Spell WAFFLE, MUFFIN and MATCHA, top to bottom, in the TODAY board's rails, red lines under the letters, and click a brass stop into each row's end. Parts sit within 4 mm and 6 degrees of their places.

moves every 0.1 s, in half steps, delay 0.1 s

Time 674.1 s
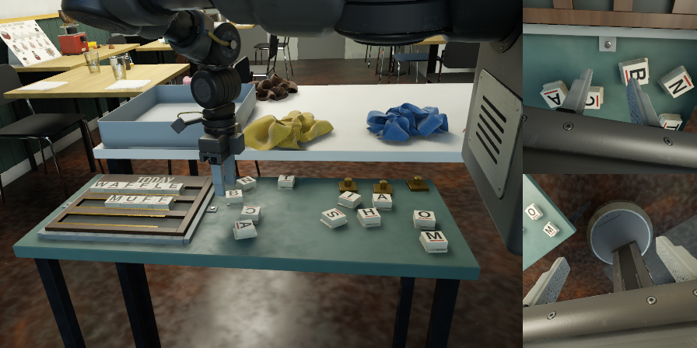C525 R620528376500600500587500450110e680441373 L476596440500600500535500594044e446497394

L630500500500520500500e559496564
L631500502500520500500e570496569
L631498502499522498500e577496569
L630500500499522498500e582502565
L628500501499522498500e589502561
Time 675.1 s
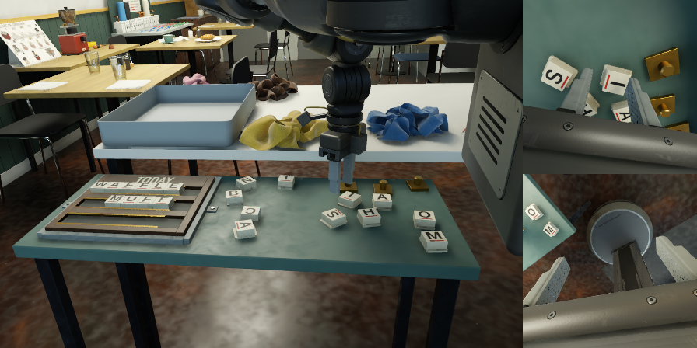C525 R620528376500600500587500450110e680441373 L536598440499600500565501576044e485498423

hold
L502500499499500498500
L500498500
hold
hold
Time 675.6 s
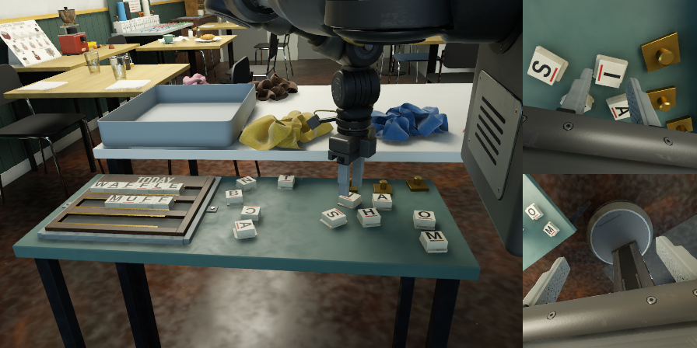C525 R620528376500600500587500450110e680441373 L539600440500600500566500575044e489500425

L500520500
L500536500
L500534500
L500518500500500500460
L500504500500500500460
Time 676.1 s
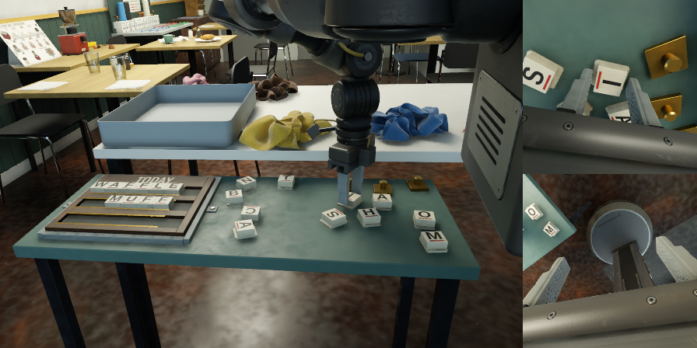C525 R620528376500600500587500450110e680441373 L539605441500600500566500575041e490504425

L501500497500500500460
hold
L500496500
L497472502
L491444501
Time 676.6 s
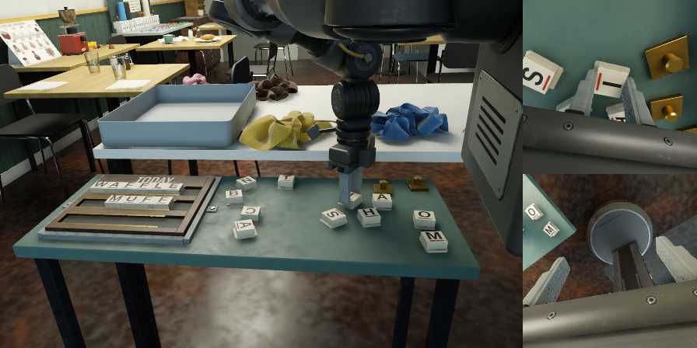C525 R620528376500600500587500450110e680441373 L539604440500600500566500575033e490503425

L473436499503496501500
L447446497502490499500
L413470496502484499500e420472462
L390488497502480496500
L372500496503478498500
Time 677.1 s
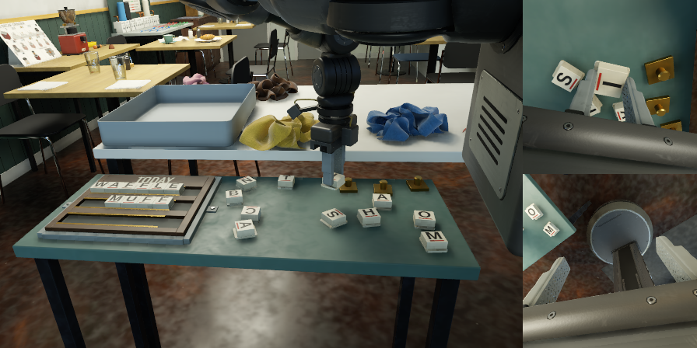C525 R620528376500600500587500450110e680441373 L527593440501600501560498580033e479496421

L370500496503476498500
L367500495504476499500
L368500497506474498500
L368500497506474498500
L366500498506476498500e427500416
